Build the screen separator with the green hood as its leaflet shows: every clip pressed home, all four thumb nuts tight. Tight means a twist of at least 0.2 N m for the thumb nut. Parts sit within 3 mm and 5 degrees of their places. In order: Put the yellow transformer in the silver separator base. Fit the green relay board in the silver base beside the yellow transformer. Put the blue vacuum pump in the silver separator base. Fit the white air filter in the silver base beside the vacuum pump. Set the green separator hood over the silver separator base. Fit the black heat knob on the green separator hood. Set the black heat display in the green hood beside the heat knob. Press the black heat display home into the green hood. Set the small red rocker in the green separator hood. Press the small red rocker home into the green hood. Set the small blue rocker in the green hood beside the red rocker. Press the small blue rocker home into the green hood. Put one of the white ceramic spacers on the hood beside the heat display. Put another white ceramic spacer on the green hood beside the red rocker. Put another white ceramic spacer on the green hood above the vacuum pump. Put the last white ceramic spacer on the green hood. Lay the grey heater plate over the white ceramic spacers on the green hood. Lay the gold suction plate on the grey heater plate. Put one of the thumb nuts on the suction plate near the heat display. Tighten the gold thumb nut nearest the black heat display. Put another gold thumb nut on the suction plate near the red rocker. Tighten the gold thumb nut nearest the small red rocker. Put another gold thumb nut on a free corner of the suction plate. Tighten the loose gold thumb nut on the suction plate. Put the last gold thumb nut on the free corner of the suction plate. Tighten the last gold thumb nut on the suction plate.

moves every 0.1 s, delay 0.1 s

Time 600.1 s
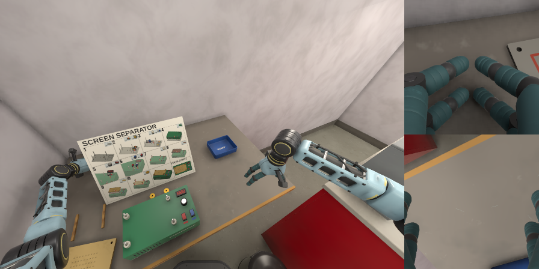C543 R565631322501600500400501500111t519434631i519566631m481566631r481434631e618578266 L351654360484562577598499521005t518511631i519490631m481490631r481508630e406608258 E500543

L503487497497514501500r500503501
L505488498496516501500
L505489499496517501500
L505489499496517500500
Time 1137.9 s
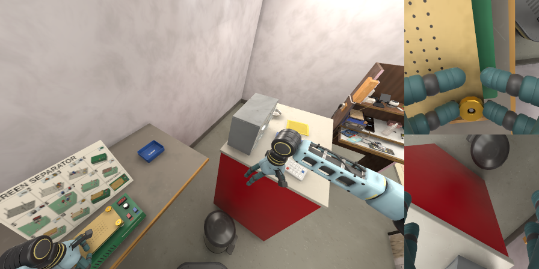C543 R565631322500600500400500500111t519434631i519566631m481566631r481434631e617578266 L393672264507600505557500418011t519514607i519487606m481482609r481518609e416601191 E500543

L502499488500565499500e472478497
L500499488500566499500e483486499
L498499489500566500500e489492500
L496500489500565500500e495496501
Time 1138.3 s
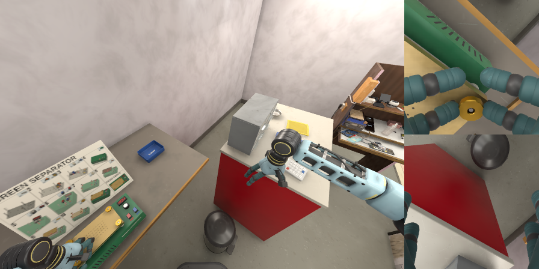C543 R565631322501600500400501500111t519434631i519566631m481566631r481434631e617578266 L394671260509600499488500401011t519514607i519487606m481482609r481517609e409595190 E500543

L495500490500565500500e496497501
L493500491500565500500e498499501
L492500493500565500500e500501501
L491499494500565500500e499501501
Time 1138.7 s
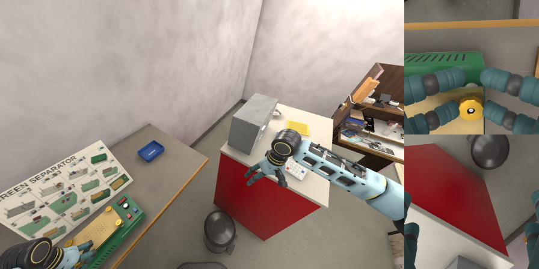C543 R565631322501600500400501500111t519434631i519566631m481566631r481434631e617578266 L392672257506600493425500434011t519514607i519487606m481482609r481517609e408594190 E500543

L490499496500566500500e501501501
L489499498500566500500e498499501
L489499500500565501500e499499501
L490499502500565501500e497498501
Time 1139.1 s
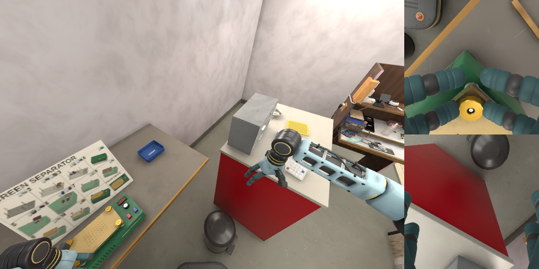C543 R565631322501600500400501500111t519434631i519566631m481566631r481434631e617578266 L389672256501600491400501493011t519514607i519487606m481482609r481517609e408595190 E500543

L490499504500565501500
L492500505500558500500e482484502
L494500504500548500500
L496500503500532500500
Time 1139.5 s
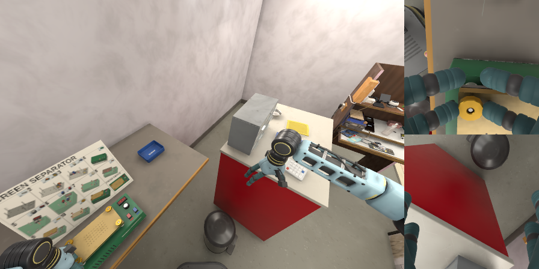C543 R565631322501600500400501500111t519434631i519566631m481566631r481434631e617578266 L386672258494600493425500566011t519514607i519487606m481482609r481517609e403590191 E500543

hold
L500499500500507500500
L500499500
hold
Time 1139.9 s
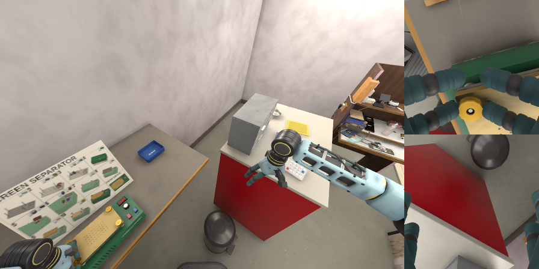C543 R565631322501600500400501500111t519434631i519566631m481566631r481434631e617578266 L385672258492600494440500580011t519514607i519487606m481482609r481517609e401589191 E500543

hold
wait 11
Lt500501501i500499501m500504498r500496498
Lt500504501i500495502m500501499r500500499
Lt500507502i500491503m500497500r500504500
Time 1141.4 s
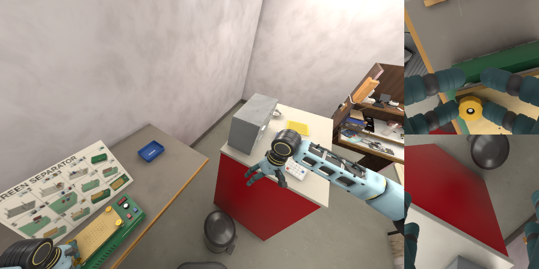C543 R565631322501600500400501500111t519434631i519566631m481566631r481434631e617578266 L385672258493600494440500580011t519515607i519487607m481481609r481517609e401589191 E500543

Lt500507501i500491502m500496500r500505500
Lr500505500
Lm500498500
L501500498500494500500
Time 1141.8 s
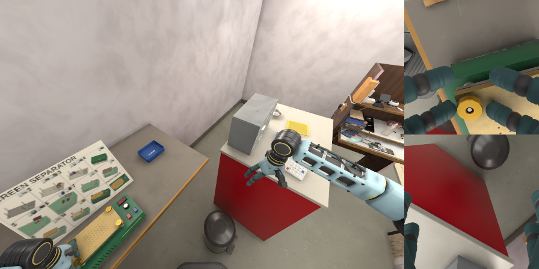C543 R565631322501600500400501500111t519434631i519566631m481566631r481434631e617578266 L385672258493600494440500580027t519522609i519478609m481478609r481522609e401589191 E500543

L502500496500484500500
L504500495501468500500
L507500494501452500500e527524497
L509500494500440500500
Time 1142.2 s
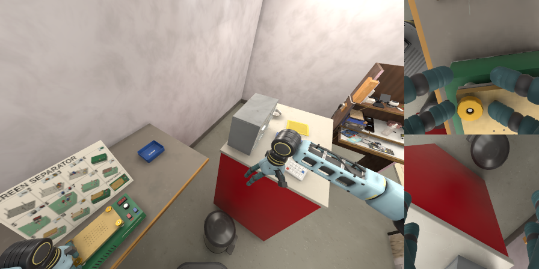C543 R565631322501600500400501500111t519434631i519566631m481566631r481434631e618578266 L386672257495600493420500559029t519522609i519478609m481477609r481523609e406592190 E500543

L511499495500434500500
L512499497499432500500e539533506
L512499499499431500500
L512500501499430500500
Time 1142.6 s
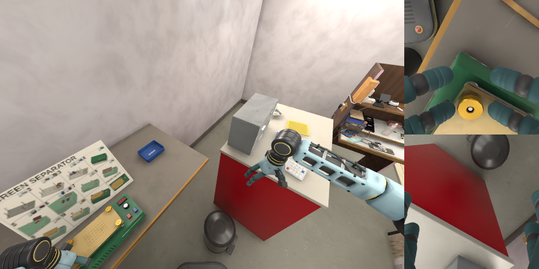C543 R565631322501600500400501500111t519434631i519566631m481566631r481434631e617578266 L390671257501600491401500488029t519522609i519478609m481477609r481523609e418602192 E500543

L511500503500430500500
L509500505500430500500e542528521
L508501507500431500500
L507501508499431500500
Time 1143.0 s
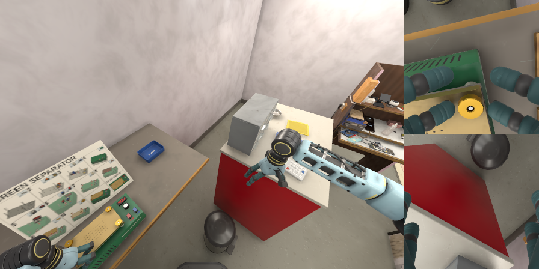C543 R565631322501600500400501500111t519434631i519566631m481566631r481434631e617578266 L392671258507600495438500421029t519522609i519478609m481477609r481523609e431612197 E500543

L505501510499431500500
L503500511500430500500e539520535
L501500511500430500500
L499500510500430500500e533513534
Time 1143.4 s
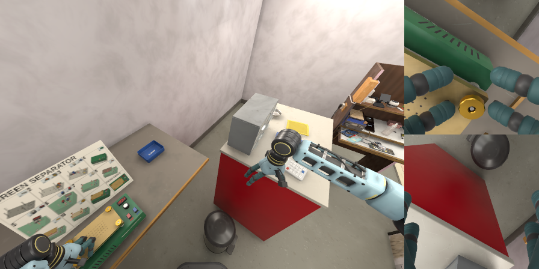C543 R565631322501600500400501500111t519434631i519566631m481566631r481434631e617578266 L393671261509600500502500400029t519522609i519478609m481477609r481523609e440617205 E500543

L497500509500431500500e521507523
L494500507500431500500e511503513
L491500506500431500500e507502509
L489500505500430500500e505501507
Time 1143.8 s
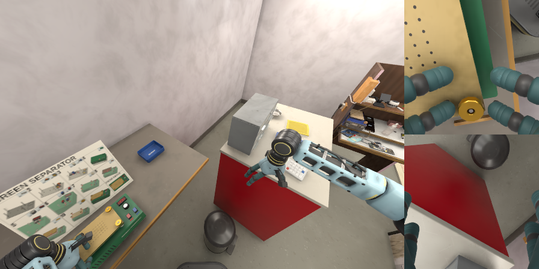C543 R565631322500600500400500500111t519434631i519566631m481566631r481434631e617578266 L392672264506600507578500438029t519522609i519478609m481477609r481523609e449620214 E500543

L489500503500430500500e504501505
L489500501500430500500e504501503
L489500499500430500500e504501504
L489500497500430500500e503500503
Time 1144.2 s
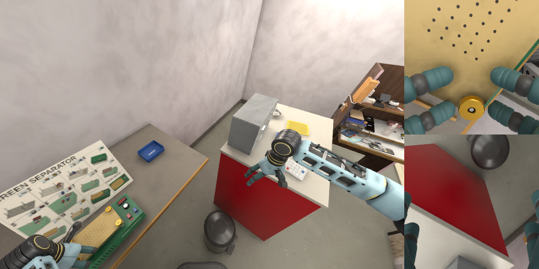C543 R565631322501600500400501500111t519434631i519566631m481566631r481434631e617578266 L388672265500600509599499512029t519522609i519478609m481477609r481523609e450621216 E500543

L489500495500430501500e504501505
L491500493500430501500e504501504
L492500491500430501500e503501502
L494499491500436500500e502500501
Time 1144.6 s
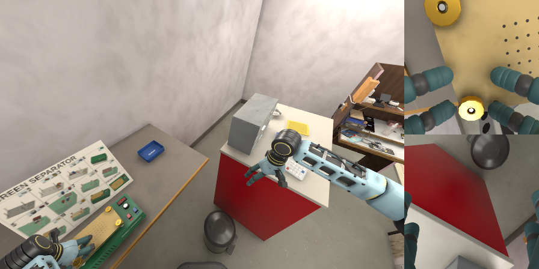C543 R565631322501600500400501500111t519434631i519566631m481566631r481434631e617578266 L385672263493600506562500579029t519522609i519478609m481477609r481523609e452621217 E500543

L496499491500447500500e499499499
L497500493500462500500e498499498
hold
hold
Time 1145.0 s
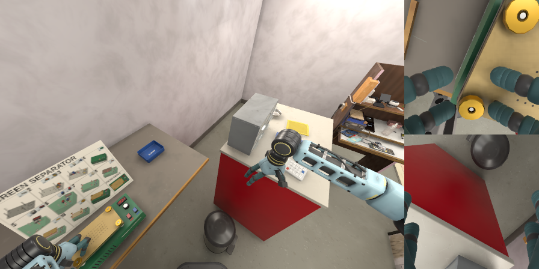C543 R565631322501600500400501500111t519434631i519566631m481566631r481434631e617578266 L384672261491600502519500598029t519522609i519478609m481477609r481523609e451621217 E500543

L500500499500497500500
L500500499
hold
Lt500495500i500505500m500505500r500494500
Lr500490500
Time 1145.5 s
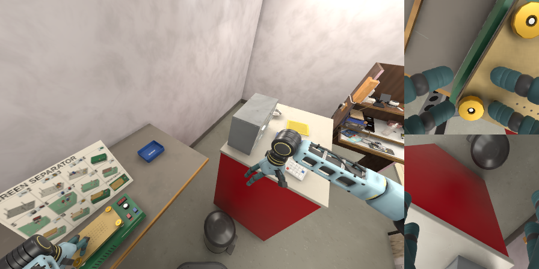C543 R565631322500600500400500500111t519434631i519566631m481566631r481434631e617578266 L384672261491600502514500599029t519522609i519478609m481477609r481523609e451621217 E500543

Lt500495500i500505500m500505500r500495500
Lt500495500i500505500m500505500r500501500
Lt500495500i500505500m500501500r500502500
Lt500499500i500501499m500502499r500497499
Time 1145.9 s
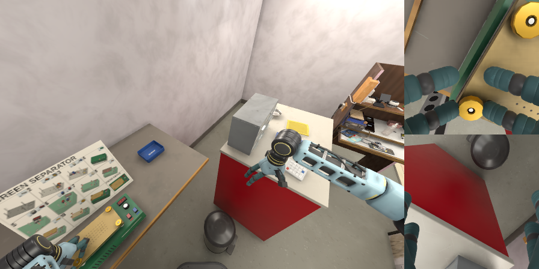C543 R565631322500600500400500500111t519434631i519566631m481566631r481434631e617578266 L384672261491600502514500599016t519516609i519484609m481483609r481518609e451621217 E500543

Lt500500499i500503498m500504498r500493498
Lt500498498i500504497m500506497r500491497
Li500504498
hold
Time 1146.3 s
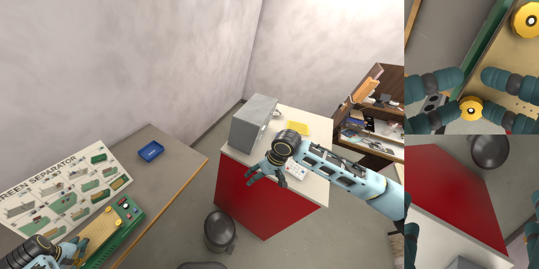C543 R565631322501600500400501500111t519434631i519566631m481566631r481434631e617578266 L384672261491600502514500599010t519513607i519487607m481484609r481516609e451621217 E500543

hold
hold
L500499499500502500500t500499500i500501500m500505498r500494497
L500499500500510500500
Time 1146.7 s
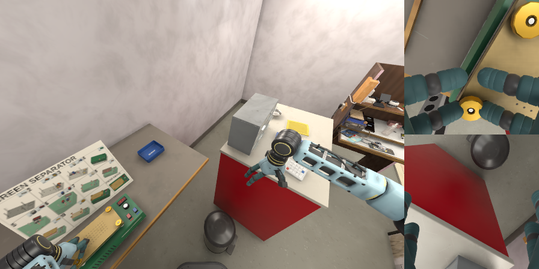C543 R565631322501600500400501500111t519434631i519566631m481566631r481434631e617578266 L384672261491600502514500599007t519512607i519489606m481485608r481514609e451621217 E500543

L500500502500522500500
L501500504500538500500
L503500506501551500500t500502502i500497503m500502500r500498500e477492472
L505499507501560500500
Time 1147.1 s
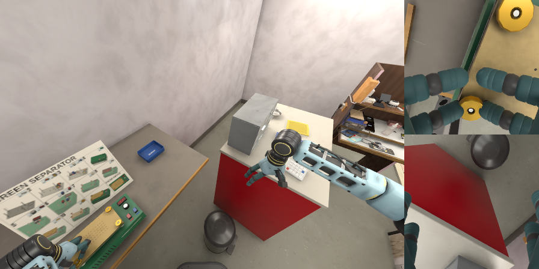C543 R565631322500600500400500500111t519434631i519566631m481566631r481434631e617578266 L384672262491600503534500594005t519511607i519490606m481485609r481514609e449620214 E500543

L507500506501564500500
L508500505501565499500m500503500
L510501504500566499500
L511501502500566499500
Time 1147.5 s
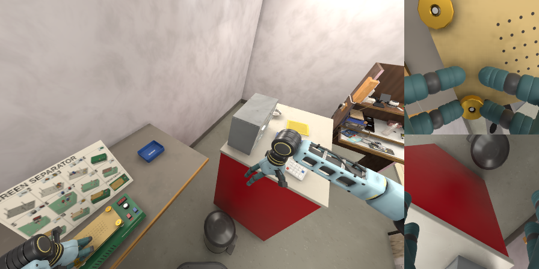C543 R565631322500600500400500500111t519434631i519566631m481566631r481434631e617578266 L386671265494600508585501552010t519513609i519487609m481485610r481515610e440616204 E500543

L512502499501566499500m500503499r500496498e463477474
L511502497501566499500
L511502495501566499500r500497498
L510501494500566499500
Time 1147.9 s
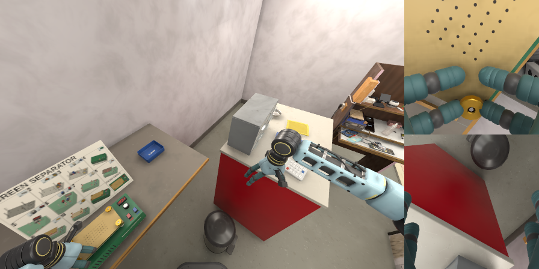C543 R565631322500600500400500500111t519434631i519566631m481566631r481434631e617578266 L390672265501600509598501482010t519513609i519487609m481485610r481515610e429610196 E500543

L508501492500566499500m500503498r500497499
L507501491500566499500
L505501489500566499500
L504500489500565499500e471477497
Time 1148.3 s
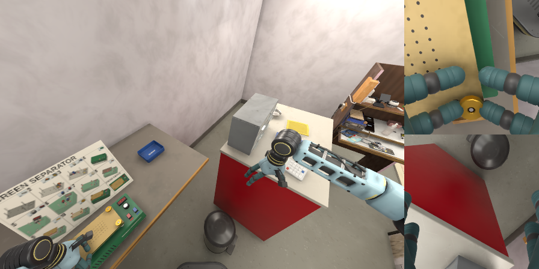C543 R565631322500600500400500500111t519434631i519566631m481566631r481434631e617578266 L392672264506600505560500420010t519513609i519487609m481485610r481515609e417601191 E500543

L502500488500565499500m500503499e479484499
L500500489500565499500e490493501
L497500489500565499500e495497501
L495500490499565499500m500504499r500496499e497499502
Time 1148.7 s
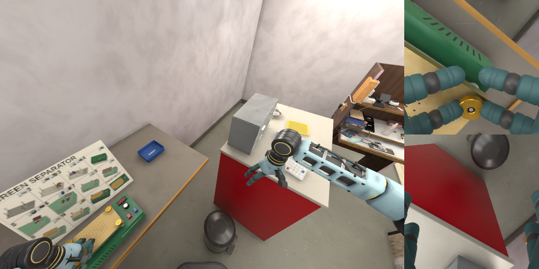C543 R565631322500600500400500500111t519434631i519566631m481566631r481434631e617578266 L393672260509600499482500402010t519513609i519487609m481485610r481515609e409595190 E500543

L494500490499565500500e497498501
L493501492500565500500e499500501
L491501493500566500500e497499501
L490501495500566500500r500497499e498500501
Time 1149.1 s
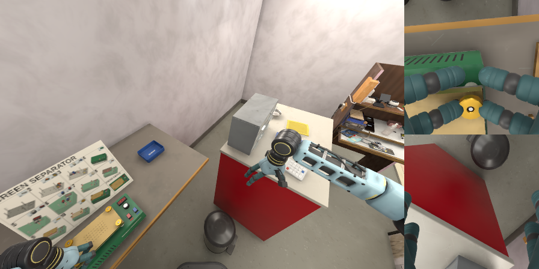C543 R565631322500600500400500500111t519434631i519566631m481566631r481434631e617578266 L392672258506600493427500432010t519513609i519487609m481485610r481514610e408594190 E500543

L489501497499565500500r500497499e497499502
L489501499499565500500e499500502
L489501500499565500500m500503498e500501501
L489501502500565500500r500498499e500501500
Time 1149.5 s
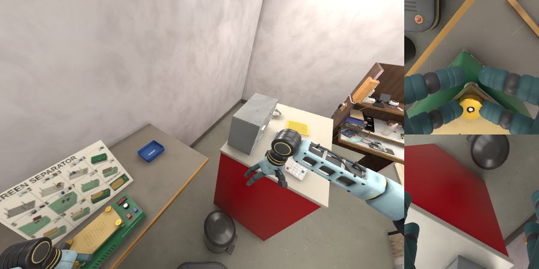C543 R565631322500600500400500500111t519434631i519566631m481566631r481434631e617578266 L388672257499600491400500507010t519513609i519487609m481485610r481514610e407594191 E500543

L490501503500564500500e495496500
L492501504500555501500
L494501504500544501500m500504499
L496501502500528500500
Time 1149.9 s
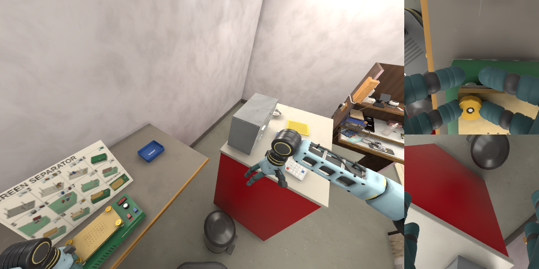C543 R565631322500600500400500500111t519434631i519566631m481566631r481434631e617578266 L386672258494600493427500568010t519513609i519487609m481484609r481515609e405591191 E500543

hold
Lr500497500
hold
Lm500503499
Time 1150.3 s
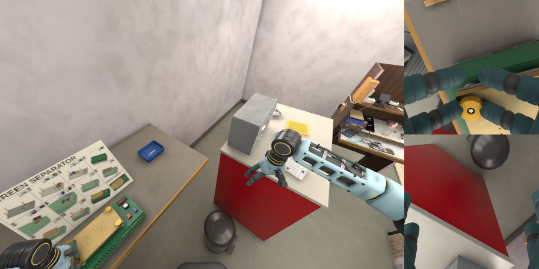C543 R565631322500600500400500500111t519434631i519566631m481566631r481434631e617578266 L385672258493600495441500580010t519513609i519487609m481485610r481515609e403590191 E500543

hold
Lt500502500i500498500m500501499r500499499
Lt500509500i500491500m500493499r500508499
Li500491500m500492499r500508499
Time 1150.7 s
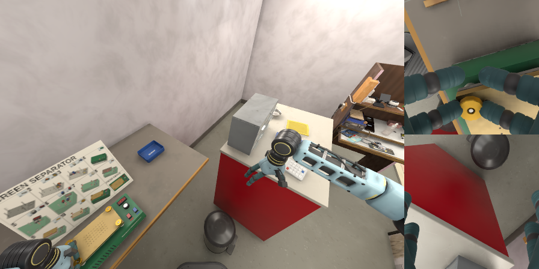C543 R565631322500600500400500500111t519434631i519566631m481566631r481434631e617578266 L385672258493600495441500580011t519514609i519487609m481484610r481515610e403590191 E500543

hold
Lm500498500
Lt500501500
hold
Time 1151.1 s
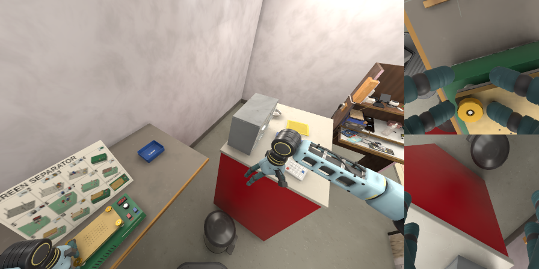C543 R565631322501600500400501500111t519434631i519566631m481566631r481434631e617578266 L385672258493600495440500580028t519522609i519478609m481477609r481522608e403590191 E500543

L501500498500493500500r500500501
L503500497500482500500
L505500495500466500500e520518499
L507500494500451500500
L509500495500439500500
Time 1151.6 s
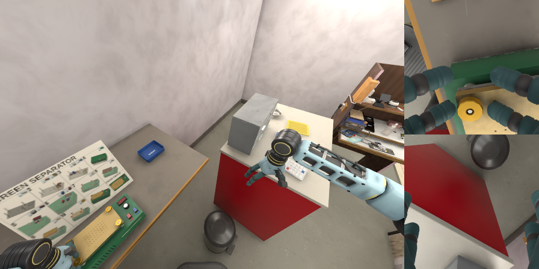C543 R565631322501600500400501500111t519434631i519566631m481566631r481434631e617578266 L386672257494600494428500569028t519522609i519478609m481478609r481522609e405592190 E500543

L510500496499433500500e538532506
L511500497499431500500
L512500499499431500500
L512500501499431500500e541531516
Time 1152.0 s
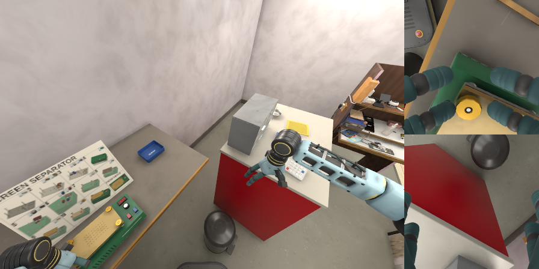C543 R565631322501600500400501500111t519434631i519566631m481566631r481434631e617578266 L389672256500600491400500496028t519522609i519478609m481478609r481522609e420604193 E500543

L512500504500430500500
L510500506500430500500
L509500507500430500500
L507500509500431499500e540522531
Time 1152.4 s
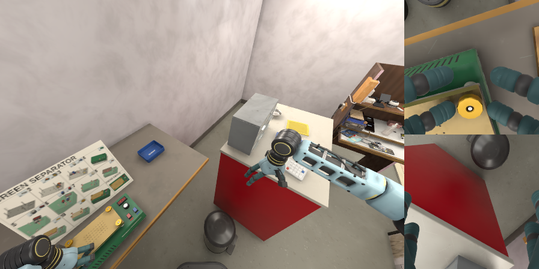C543 R565631322501600500400501500111t519434631i519566631m481566631r481434631e617578266 L392672258506600493425500433028t519522609i519478609m481478609r481522609e430611197 E500543

L504500510500431500500
L502500510499431500500
L501501510499430500500
L499500510499430499500e524509527
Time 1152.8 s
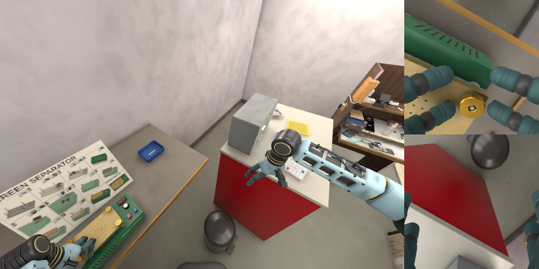C543 R565631322501600500400501500111t519434631i519566631m481566631r481434631e617578266 L393672261509600500494501400028t519522609i519478609m481478609r481522609e443618207 E500543

L496500509500430500500e514505516
L494500508500431500500e507502507
L492500506500431500500e505501505
L491500504500430500500e505501505
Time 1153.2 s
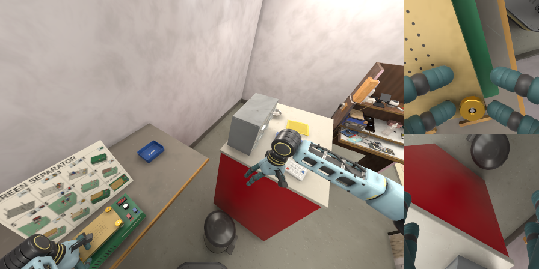C543 R565631322500600500400500500111t519434631i519566631m481566631r481434631e617578266 L392672264507600507573500432029t519522609i519478609m481478609r481522609e449620214 E500543

L490500502500430500500e505501503
L489500501500430501500e503500502
L488500499500430501500e504500503
L489499497500430500500e503500503
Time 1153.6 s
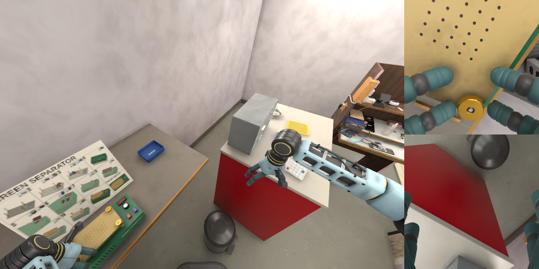C543 R565631322501600500400501500111t519434631i519566631m481566631r481434631e617578266 L389672265500600509600499504029t519522609i519478609m481478609r481522609e450621216 E500543

L489499495500430500500e502500502
L490499493500430500500e504501504
L491500491500431501500e503501504
L493500491500437501500e502501502
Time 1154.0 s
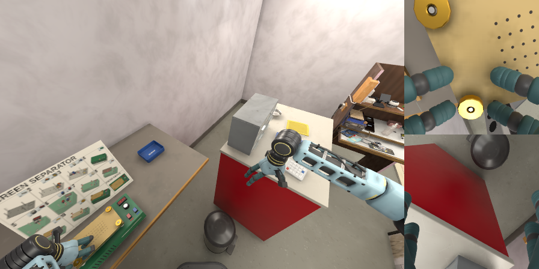C543 R565631322501600500400501500111t519434631i519566631m481566631r481434631e617578266 L386672264495600507575499567029t519522609i519478609m481478609r481522609e451621217 E500543

L496500492500448501500
L498500494500464500500
L499500496500480500500
hold
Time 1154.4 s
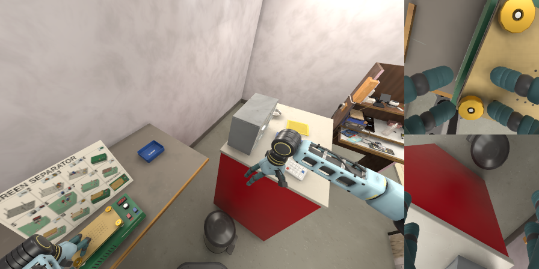C543 R565631322501600500400501500111t519434631i519566631m481566631r481434631e617578266 L384672262491600502519500598029t519522609i519478609m481478609r481522609e453621219 E500543

hold
hold
hold
hold
Lt500499500i500501500m500501500r500499500
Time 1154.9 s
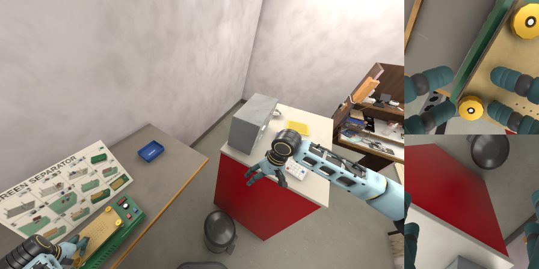C543 R565631322501600500400501500111t519434631i519566631m481566631r481434631e617578266 L384672261491600502515500599028t519522609i519478609m481478609r481522609e453621220 E500543

Lt500495500i500505500m500505500r500495500
hold
Lt500495500i500505500m500505500r500495500
Lt500495500i500505500m500500501r500495500
Lt500499500i500501500m500501500r500499500
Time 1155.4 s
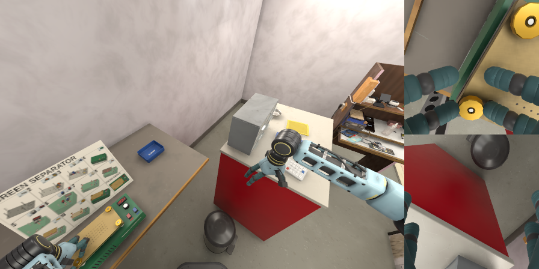C543 R565631322500600500400500500111t519434631i519566631m481566631r481434631e617578266 L384672261491600502515500599017t519516609i519483609m481482609r481518610e453621220 E500543

Lt500499499i500503498m500504498r500496498
Lt500497498i500505497m500507496r500494496
Lm500507497r500494497
hold
hold
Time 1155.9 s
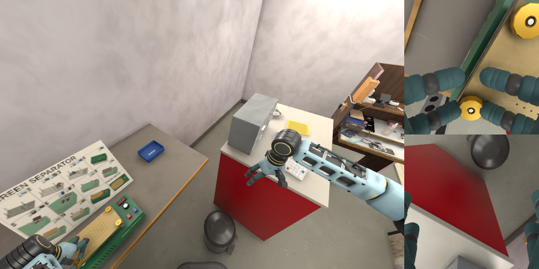C543 R565631322500600500400500500111t519434631i519566631m481566631r481434631e617578266 L384672261491600502515500599009t519513607i519488607m481483609r481515608e453621220 E500543

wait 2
L500500500500506500500e496499494
L500500502500516500500
L501500504500531500500
L503500506500546500500
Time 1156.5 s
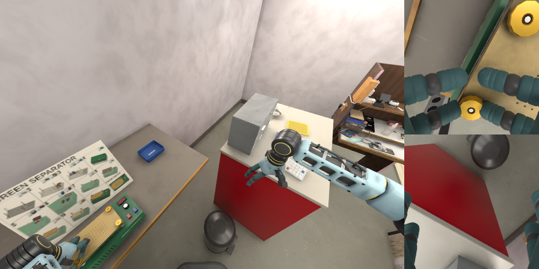C543 R565631322500600500400500500111t519434631i519566631m481566631r481434631e617578266 L384672262491600502524500597007t519512607i519489606m481484609r481515609e451621217 E500543

L505500507501557500500e476492469
L507500506501562500500
L508500505501564499500
L509500504500565499500
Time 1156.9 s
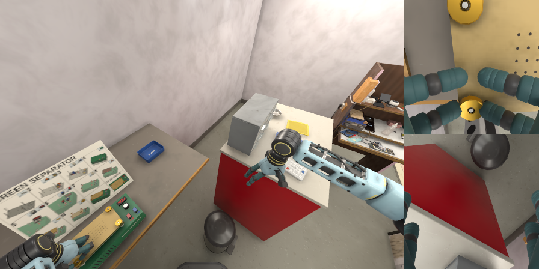C543 R565631322500600500400500500111t519434631i519566631m481566631r481434631e617578266 L386672264493600507576501565007t519512607i519489606m481484609r481515609e443618207 E500543

L509500502500565499500
L510500500500566499500e463480472
L510500498501566499500
L510500496501565499500
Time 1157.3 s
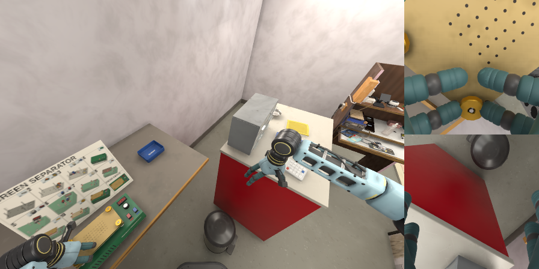C543 R565631322500600500400500500111t519434631i519566631m481566631r481434631e617578266 L388672265499600509600501507007t519512607i519489606m481484609r481515609e435614200 E500543

L509500494501565499500
L508500493500565499500
L506500492500565499500
L505500490500565499500t500499500i500501500m500506497r500494497
